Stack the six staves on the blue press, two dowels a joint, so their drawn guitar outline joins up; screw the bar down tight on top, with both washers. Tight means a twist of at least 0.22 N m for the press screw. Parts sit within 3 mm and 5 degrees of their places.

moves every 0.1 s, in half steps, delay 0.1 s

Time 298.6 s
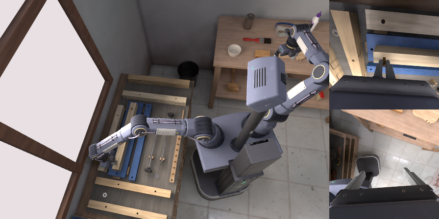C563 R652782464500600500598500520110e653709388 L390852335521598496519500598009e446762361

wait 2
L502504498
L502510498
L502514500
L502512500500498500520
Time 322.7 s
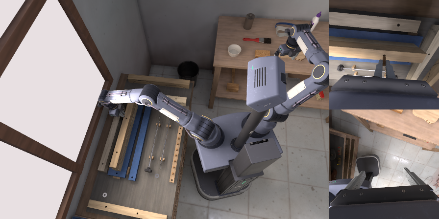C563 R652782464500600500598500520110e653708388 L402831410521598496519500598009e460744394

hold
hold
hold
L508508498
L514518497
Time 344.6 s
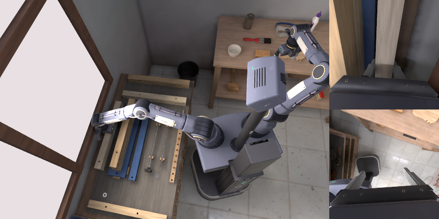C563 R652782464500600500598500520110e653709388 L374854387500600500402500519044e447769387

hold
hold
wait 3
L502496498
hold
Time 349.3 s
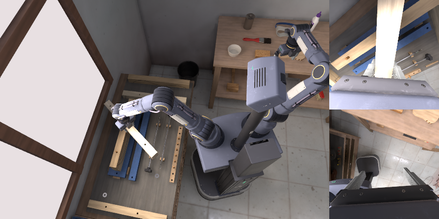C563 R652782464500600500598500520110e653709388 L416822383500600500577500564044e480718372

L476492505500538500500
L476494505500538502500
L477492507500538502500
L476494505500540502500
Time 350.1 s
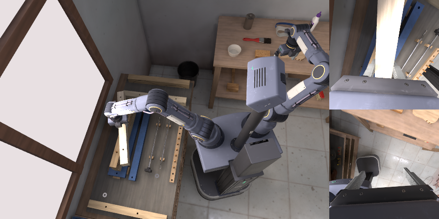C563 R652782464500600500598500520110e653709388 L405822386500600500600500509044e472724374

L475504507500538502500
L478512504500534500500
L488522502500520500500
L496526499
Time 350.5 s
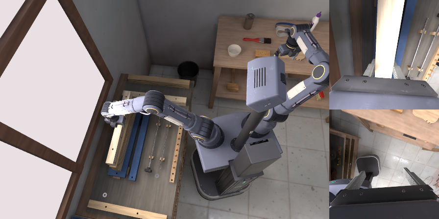C563 R652782464500600500598500520110e653709388 L400825387500600500598499483044e468728374

L502514498
L504502499500500500500
hold
hold
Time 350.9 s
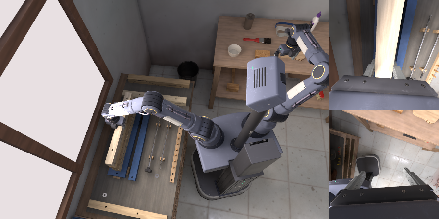C563 R652782464500600500598500520110e653709388 L400828387500600500598500482044e466730375

hold
L504502497500502500500
L503512495
L504518497
L502516498
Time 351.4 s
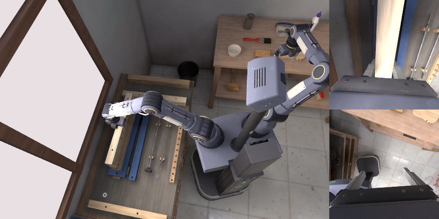C563 R652782464500600500598500520110e653709388 L400830387500600499598499481044e465731375

L502508500
hold
hold
hold
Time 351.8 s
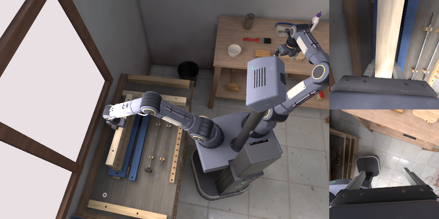C563 R652782464500600500598500520110e653709388 L400833387500600499598499481044e464732376

hold
L504500497
L504506497
L502510498
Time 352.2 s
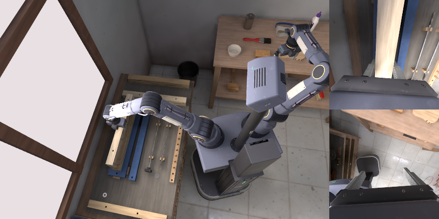C563 R652782464500600500598500520110e653709388 L400834387500600499598500481044e464732376

L502512498500502502516
L502506498
L504498497500500500500
hold
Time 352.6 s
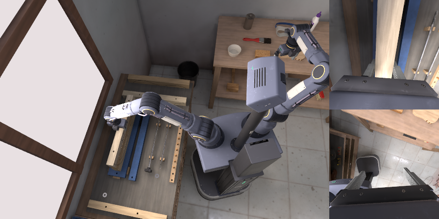C563 R652782464500600500598500520110e653709388 L400836387500600500598500480044e463733376

hold
L502498498
L502496498
L502484498
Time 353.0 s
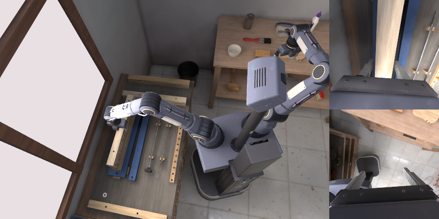C563 R652782464500600500598500520110e653709388 L400836387500600500598500480060e463733376

L502466500
L504444499
L512432498500496500468
L536446495498484500500
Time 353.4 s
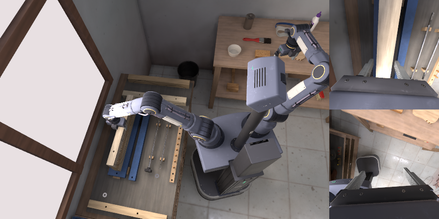C563 R652782464500600500598500520110e653709388 L400830387500600499598500480060e465730375

L562472492496470501500
L574494492496464501500
L578506491496462499500
L578514491496462499500
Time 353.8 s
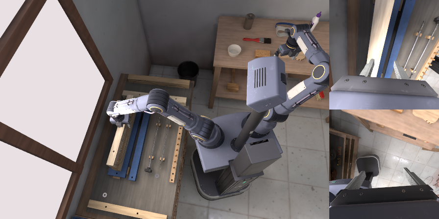C563 R652782464500600500598500520110e653709388 L410823386499600498600501498049e475722373

L578520491496464499500
L576526491495464497500
L578530491493462497500
L578532491493462497500
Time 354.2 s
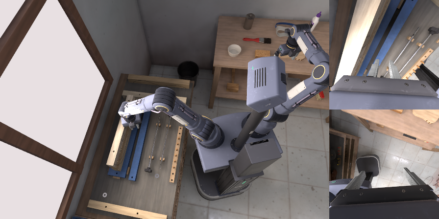C563 R652782464500600500598500520110e653709388 L426828384501600495597500525028e481717371

L578534491495462497500
L580536491495462497500
L578534491495464497500
L578534493497462496500
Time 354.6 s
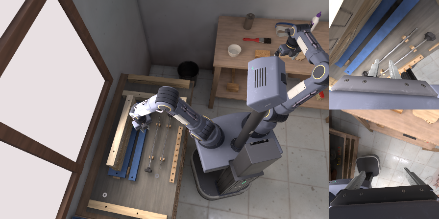C563 R652782464500600500598500520110e653709388 L442835383505600491586500551028e484715371

L578534493497462496500
L576534491497464496500
L576534493497464496500
L578536493497462496500
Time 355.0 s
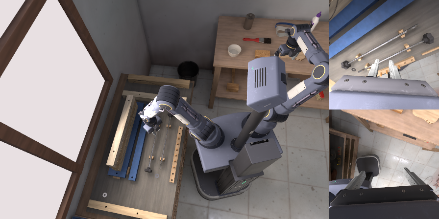C563 R652782464500600500598500520110e653709388 L458842382510599491569500572028e485715372

L578536493497462494500
L578534493497462494500
L578534493497462494500
L576534493499464496500
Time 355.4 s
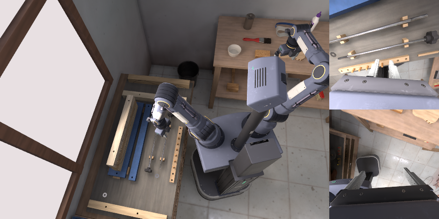C563 R652782464500600500598500520110e653709388 L474850380515599492547500588028e483717377

L572532494499466496500
L560526495499472496500
L540516496499480496500
L522508498500488498500
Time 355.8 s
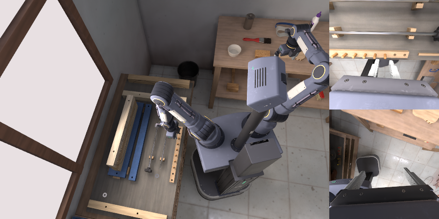C563 R652782464500600500598500520110e653709388 L489857379519598495524500597028e477721381

L508502498
hold
hold
hold
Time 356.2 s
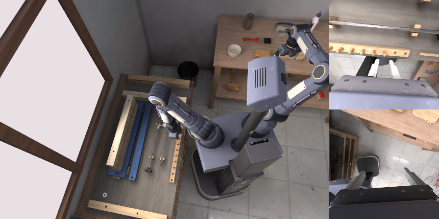C563 R652782464500600500598500520110e653709388 L492858379520598496519500598028e476723382

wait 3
L500500498
L498500498
hold
L500500498
hold
hold
L500512498
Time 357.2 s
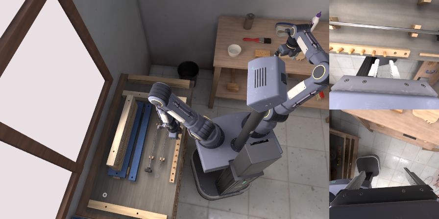C563 R652782464500600500598500520110e653709388 L492858379520598496519500598028e475723382

L500524500
L500538500
L500544500
L502540500
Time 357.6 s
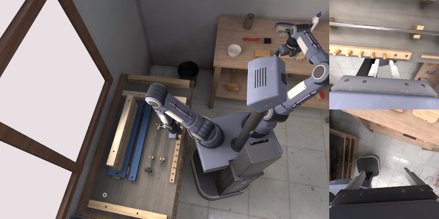C563 R652782464500600500598500520110e653709388 L491863379520598496519500598028e470728384

L500530500
L502516498
hold
hold
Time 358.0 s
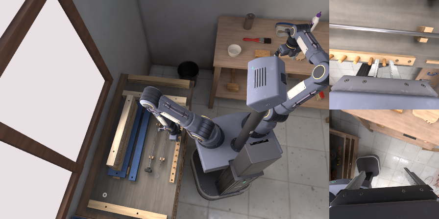C563 R652782464500600500598500520110e653709388 L491870379521598496519500598028e463736385

L500498498502500500472
hold
L500498498500500500500
hold
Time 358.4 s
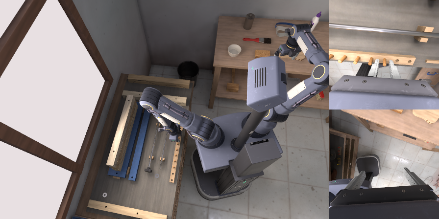C563 R652782464500600500598500520110e653709388 L491870379521598496519500598023e462736384

L502500500
hold
L502496498
L500482498
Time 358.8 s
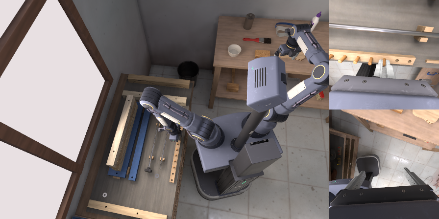C563 R652782464500600500598500520110e653709388 L492870379521598496519500598009e463736385

L502466498
L502460500
L502460500
L500474500
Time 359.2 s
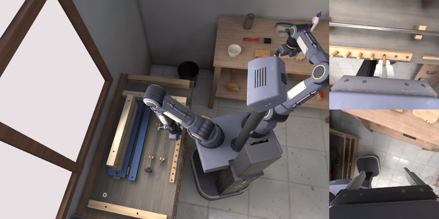C563 R652782464500600500598500520110e653709388 L492863379520598496519500598009e468730383

hold
L500500498
hold
L502496498
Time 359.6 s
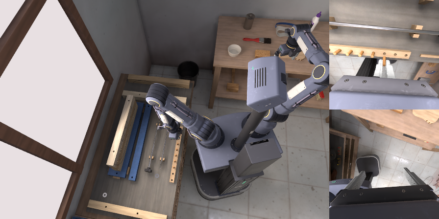C563 R652782464500600500598500520110e653709388 L492861379521598496519500598009e472726383

L502482498
L496466501
L478448512
L457438529
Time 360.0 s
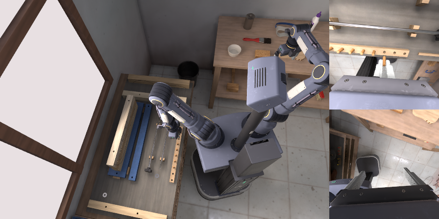C563 R652782464500600500598500520110e653709388 L491856380521598496519500598009e476722381

L435440543
L418450552
L409454558
L410456560
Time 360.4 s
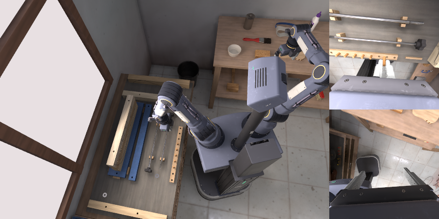C563 R652782464500600500598500520110e653709388 L477845389521598496519500598009e487714377

L412454560
L414456559
L412456560
L409454558
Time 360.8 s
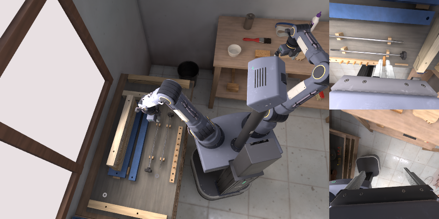C563 R652782464500600500598500520110e653709388 L458835402521598496519500598009e487715380

L411454558
L412454560
L411456558
L413456557
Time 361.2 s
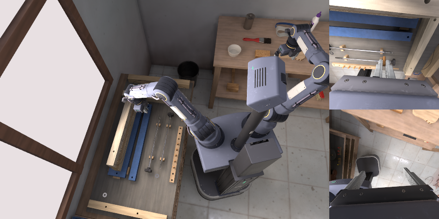C563 R652782464500600500598500520110e653709388 L439825415521598496519500598009e482720387

L411460558
L411466558
L408478561
L413490557
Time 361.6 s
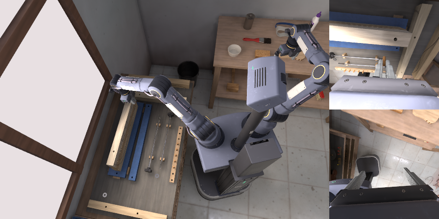C563 R652782464500600500598500520110e653709387 L420817428521598496519500598009e474730397

L435498541
L458502526
L482502512
hold
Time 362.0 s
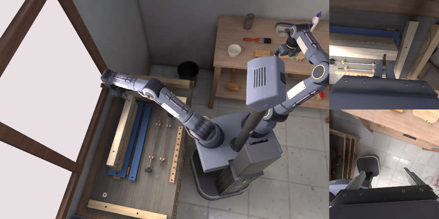C563 R652782464500600500598500520110e653709387 L408817436521598496519500598009e465745404

hold
hold
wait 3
L502496498
hold
